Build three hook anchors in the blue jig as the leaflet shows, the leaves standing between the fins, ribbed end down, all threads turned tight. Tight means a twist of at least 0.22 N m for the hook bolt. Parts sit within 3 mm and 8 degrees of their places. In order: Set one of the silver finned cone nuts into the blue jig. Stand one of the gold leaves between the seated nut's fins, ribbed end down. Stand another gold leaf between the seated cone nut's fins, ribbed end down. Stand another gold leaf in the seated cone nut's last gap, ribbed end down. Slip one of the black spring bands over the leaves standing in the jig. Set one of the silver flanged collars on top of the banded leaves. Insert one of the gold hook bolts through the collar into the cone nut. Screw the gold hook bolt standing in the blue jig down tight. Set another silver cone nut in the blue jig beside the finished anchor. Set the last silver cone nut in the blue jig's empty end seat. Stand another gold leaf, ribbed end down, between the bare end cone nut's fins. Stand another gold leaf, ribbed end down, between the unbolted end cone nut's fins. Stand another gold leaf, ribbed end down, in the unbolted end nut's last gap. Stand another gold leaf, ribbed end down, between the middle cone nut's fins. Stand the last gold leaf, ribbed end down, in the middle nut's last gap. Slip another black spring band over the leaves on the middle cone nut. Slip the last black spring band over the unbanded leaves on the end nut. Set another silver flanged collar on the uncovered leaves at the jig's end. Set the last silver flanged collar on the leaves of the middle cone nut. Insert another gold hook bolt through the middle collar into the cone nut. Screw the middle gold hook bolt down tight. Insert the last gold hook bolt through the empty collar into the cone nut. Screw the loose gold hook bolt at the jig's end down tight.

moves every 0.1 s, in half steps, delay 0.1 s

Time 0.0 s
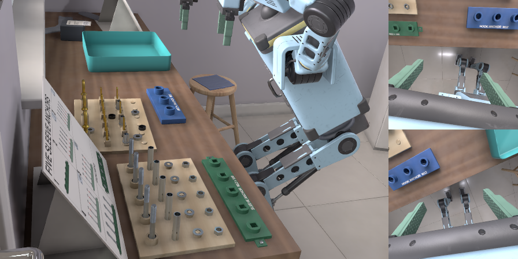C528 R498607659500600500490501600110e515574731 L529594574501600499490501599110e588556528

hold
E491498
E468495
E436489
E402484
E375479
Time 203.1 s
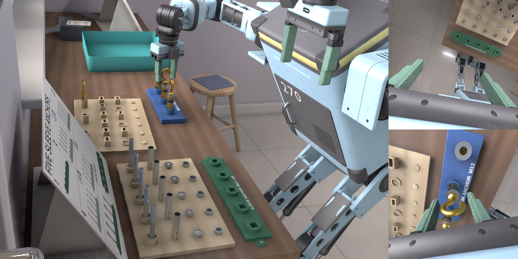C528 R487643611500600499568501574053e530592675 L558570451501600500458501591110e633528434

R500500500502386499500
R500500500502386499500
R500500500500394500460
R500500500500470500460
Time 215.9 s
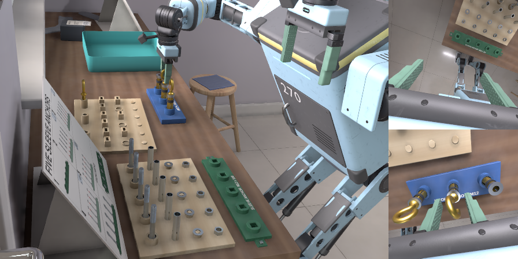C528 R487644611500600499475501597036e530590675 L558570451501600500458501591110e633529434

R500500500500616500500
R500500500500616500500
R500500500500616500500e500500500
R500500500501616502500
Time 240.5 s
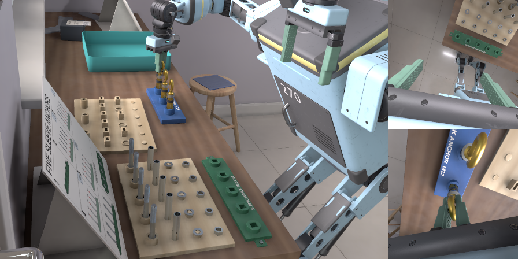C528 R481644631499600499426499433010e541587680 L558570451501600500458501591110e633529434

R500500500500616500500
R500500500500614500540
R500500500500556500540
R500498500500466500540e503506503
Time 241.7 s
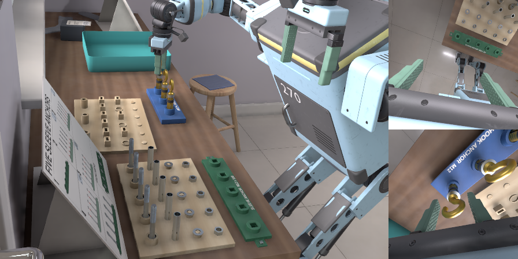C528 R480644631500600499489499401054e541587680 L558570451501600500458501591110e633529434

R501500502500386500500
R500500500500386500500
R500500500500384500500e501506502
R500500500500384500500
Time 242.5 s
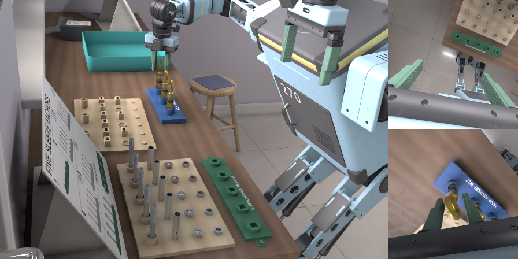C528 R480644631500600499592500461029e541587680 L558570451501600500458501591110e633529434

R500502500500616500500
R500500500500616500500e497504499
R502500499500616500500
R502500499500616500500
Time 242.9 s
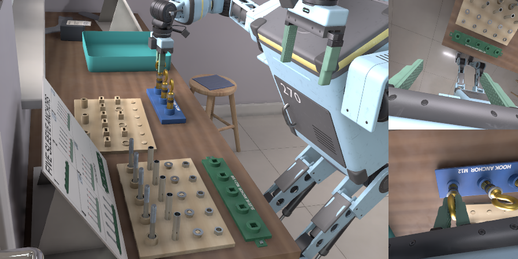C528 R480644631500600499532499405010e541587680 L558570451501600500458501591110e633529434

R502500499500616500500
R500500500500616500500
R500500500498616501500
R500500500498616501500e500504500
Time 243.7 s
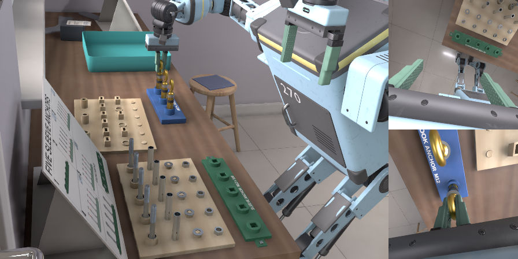C528 R481644631499600500402499481010e541587680 L558570451501600500458501591110e633529434

R500500500498560501500
hold
hold
R500500500500452500540e497506499
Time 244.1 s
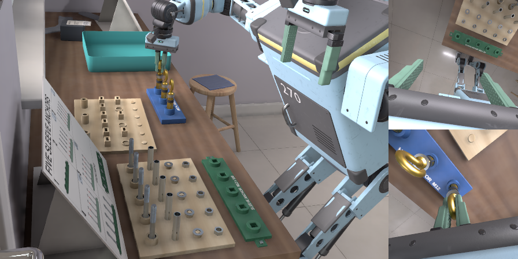C528 R481644631499600499402499518010e541586680 L558570451501600500458501591110e633529434

R500500500502406499540
R500500500500386500538
R500500500500384500500
R500500500500384500500
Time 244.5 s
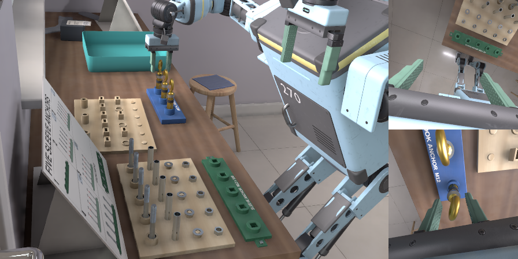C528 R481644631499600499411499454052e541587680 L558570451501600500458501591110e633529434

R500500500502384499500e498508501
R500500500502384499500
R500500500500386500500
R500500500500386500500
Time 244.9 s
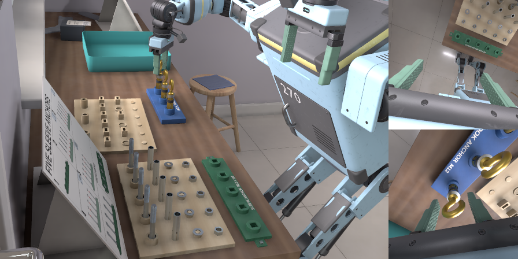C528 R481644631500600499476499403054e541587680 L558570451501600500458501591110e633529434

R500500500500384500500
R500500500500384500500
R500500500500384500500
R500500500502384499500e498506501
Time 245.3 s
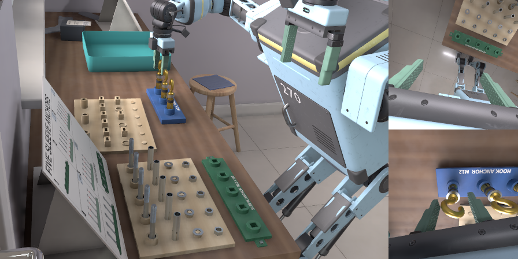C528 R481644631500600499558499418054e541587680 L558570451501600500458501591110e633529434

R500500500502384499500
R500500500500420500460
R500500500500508500460
R500500500500582500460
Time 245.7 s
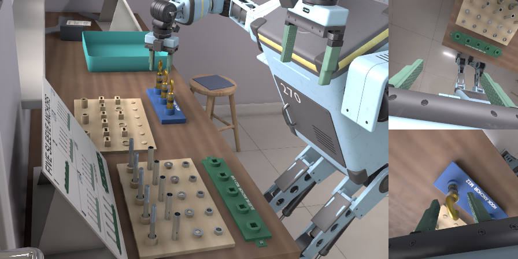C528 R481644631500600500595500469046e541587680 L558570451501600500458501591110e633529434

R500502500500612500461
R500502500498616501500
R500500500498616501500e503504501
R502500499500616500500
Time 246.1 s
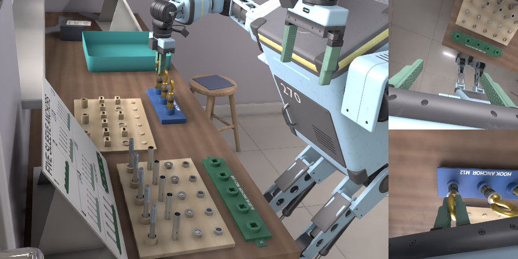C528 R480644631500600499544499410010e541586680 L558570451501600500458501591110e633529434

R500500500500616500500
R500500500500616500500
R500500500498616501500
R500500500498616501500
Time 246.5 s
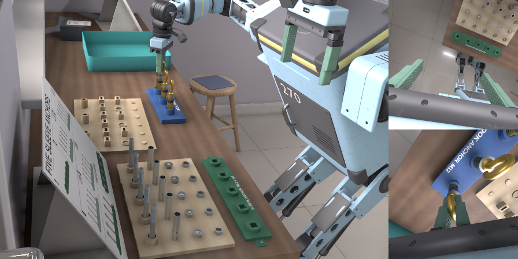C528 R480644631500600499461499408010e541587680 L558570451501600500458501591110e633529434

R500500500500616500500e501506502
R500500500500616500500
R500500500500616500500
R500500500500614500540
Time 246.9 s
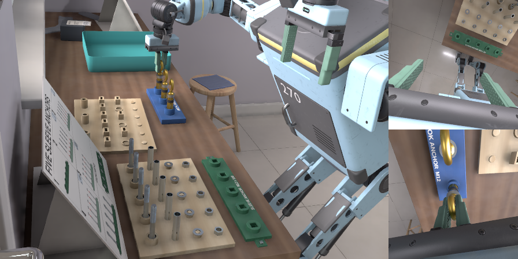C528 R481644631499600499405499469010e541587680 L558570451501600500458501591110e633529434

R500500500500556500540
R500500500500466500539
R500500500500404500500
R500500500500386500500e497506499
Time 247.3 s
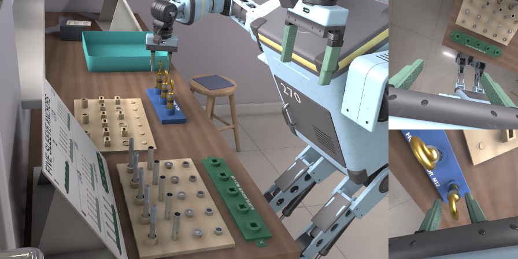C528 R481644631499600499401499483051e541586680 L558570451501600500458501591110e633529434

R500500500500384500500
R499500498500384500500
R500500500502384499500
R500500500502384499500
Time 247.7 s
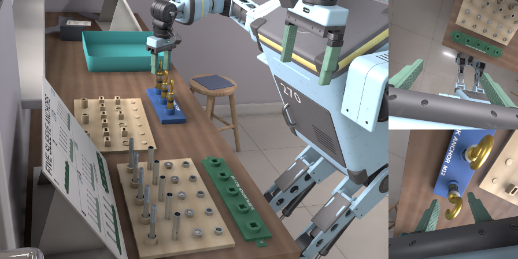C528 R481644631500600499449499414054e541587680 L558570451501600500458501591110e633529434

R500498500500384500500
R500500500500384500500e497504499
R500500500500386500500
R500500500500386500500
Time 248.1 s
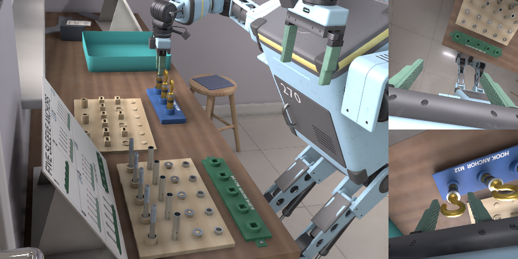C528 R480644631500600499531499405054e541587680 L558570451501600500458501591110e633529434

R503500501500384500500
R500500500500384500500
R500500500500394500460e497504499
R500502500500470500460
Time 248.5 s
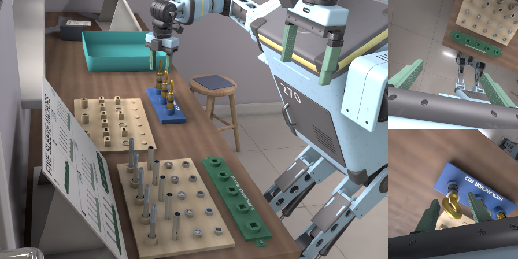C528 R481644631500600499592500460054e541586680 L558570451501600500458501591110e633529434

R500500500500558500460
R500500500500606500464
R500500500500616500500
R500502500500616500500e501506502
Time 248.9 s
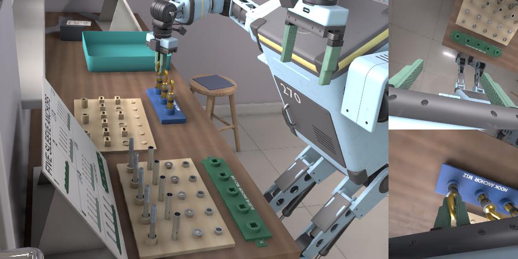C528 R480644631500600499568500427010e541587680 L558570451501600500458501591110e633529434

R502502499500616500500
R502502499500616500500
R500502500499616498500
R500502500497616499500
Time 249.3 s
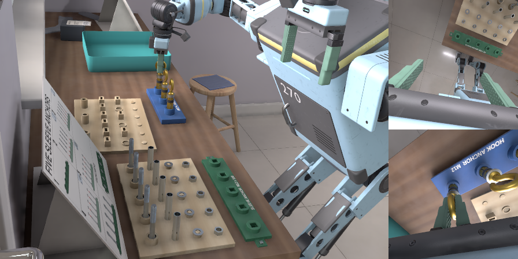C528 R481644631499600500490499401010e541587680 L558570451501600500458501591110e633529434

R500502500498616501500
R502502499500616500500
R500502500500614500500e501506502
R500502500500614500500
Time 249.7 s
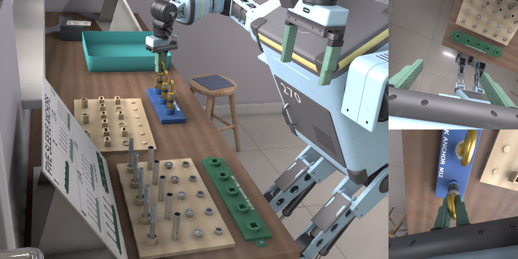C528 R481644631499600499418499443010e541586680 L558570451501600500458501591110e633529434

R500502500500616500500
R500500500500588500540
R500500500500502500540
R500500500500424500539
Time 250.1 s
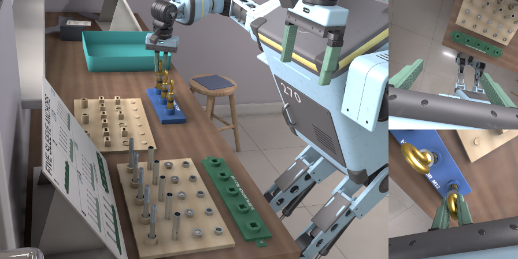C528 R481644631499600500400499506022e541587680 L558570451501600500458501591110e633529434

R500500500500390500500
R500498500500384500500e500506500
R500500500500384500500
R499500498500384500500
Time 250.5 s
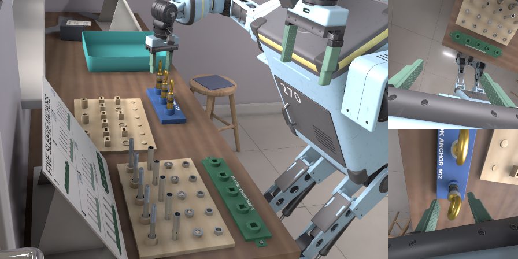C528 R481644631499600499426499433054e541587680 L558570451501600500458501591110e633529434

R500500500502384499500
R500500500502386499500
R500500500500386500500
R500500500500384500500
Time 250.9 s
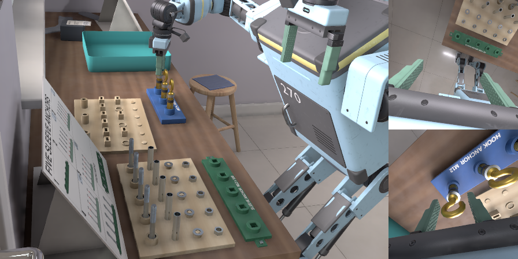C528 R481644631500600499501499400054e541587680 L558570451501600500458501591110e633529434

R500500500500384500500e497504499
R500500500500384500500
R500500500500384500500
R500500500502384499500
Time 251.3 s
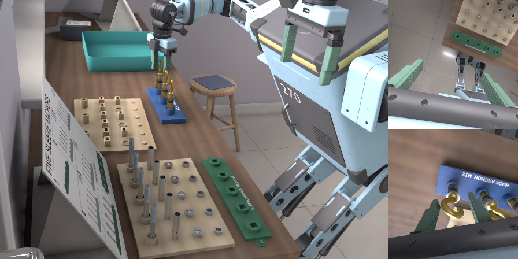C528 R481644631500600499577500436054e541587680 L558570451501600500458501591110e633529434

R500500500502410499500
R500500500499456498500
hold
R500500500500500500500
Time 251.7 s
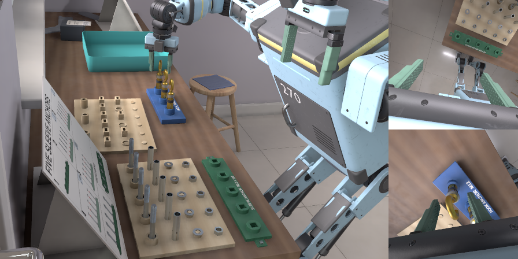C528 R481644631500600499598499482054e541587680 L558570451501600500458501591110e633529434

hold
hold
R500500500500548500460e503506503
R500500500500594500460
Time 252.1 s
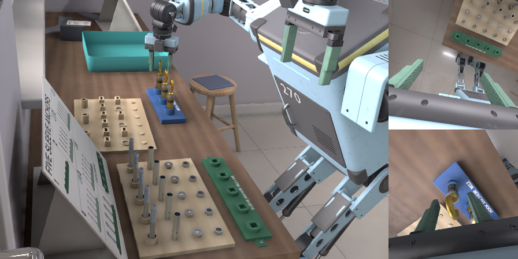C528 R481644631500600500598500478054e541587680 L558570451501600500458501591110e633529434

R500500500500614500460
R500502500500616500464
R500502500500616500500
R500502500500616500500
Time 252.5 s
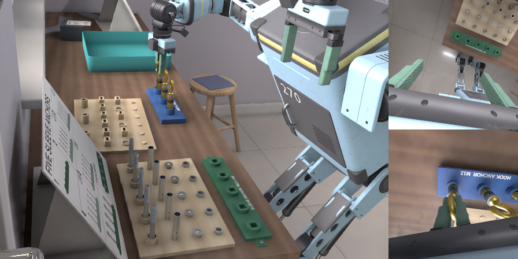C528 R480644631500600499549499413010e541587680 L558570451501600500458501591110e633529434

R500502500500616500500e503506503
R500502500498616501500
R500502500500614500500
R500502500500616500500
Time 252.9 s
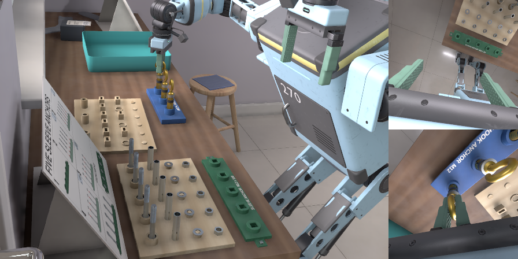C528 R481644631500600499467499406010e541587680 L558570451501600500458501591110e633529434

R500502500500616500500
R500502500500616500500
R500502500500616500500
R500502500500616500500e497504499
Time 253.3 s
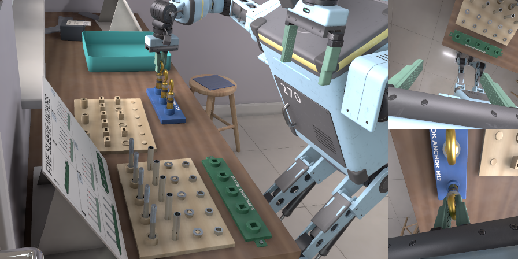C528 R480645631500600499407499463010e541586680 L558570451501600500458501591110e633529434

R500500500500580500540
R500500500500492500540
R500500500500418500540
R500500500500388500528
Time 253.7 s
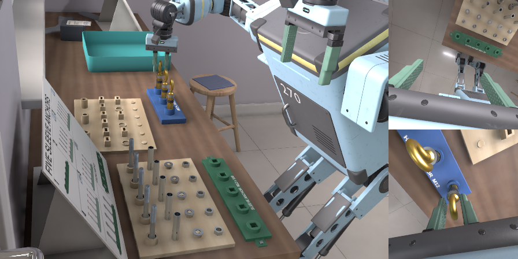C528 R480645631499600499401499489034e541587680 L558570451501600500458501591110e633529434

R500500500500384500500
R500500500500384500500e501508502
R500500500500384500500
R500498500500384500500
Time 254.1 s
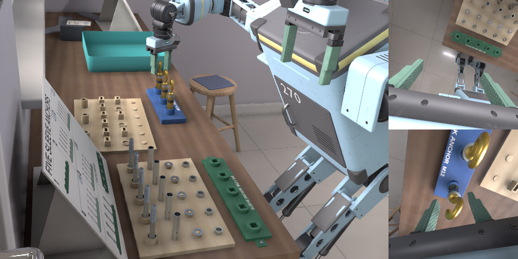C528 R481645631500600499443499418054e541587680 L558570451501600500458501591110e633529434

R500500500502386499500
R500500500501386502500
R500500500500384500500
R500500500500384500500
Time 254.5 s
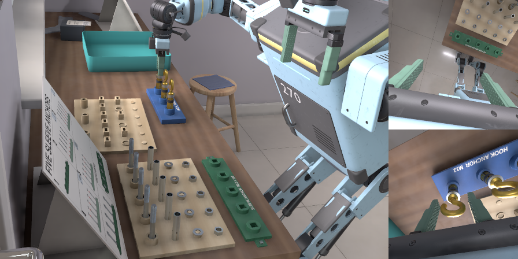C528 R481645631500600499524499403054e541587680 L558570451501600500458501591110e633529434

R500500500500384500500e497504499
R500500500500384500500
R500500500500386500460
R500500500500444500460
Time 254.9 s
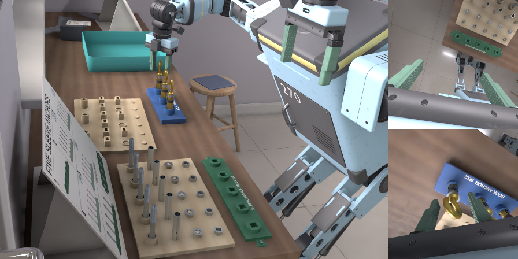C528 R480644631500600499589500455054e541587680 L558570451501600500458501591110e633529434

R500500500500534500460
R500502500500596500465
R500502500500614500500e501506502
R500502500500616500500
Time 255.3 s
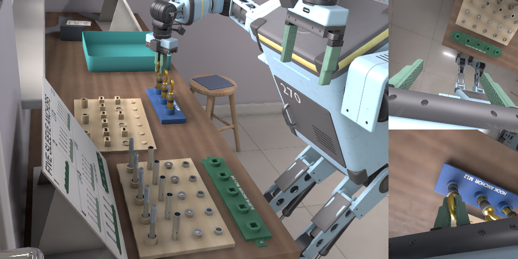C528 R480645631500600499573500432010e541587680 L558570451501600500458501591110e633529434

R502502499500616500500
R502502499500616500500
R500502500498616501500
R500502500497616499500
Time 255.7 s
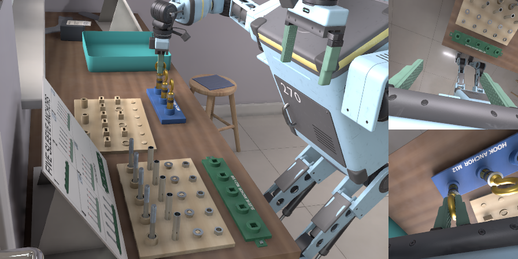C528 R481645631499600500496500400010e541587680 L558570451501600500458501591110e633529434

R500502500499616498500
R500502500500616500500e497506499
R500502500500616500500
R500502500500616500500
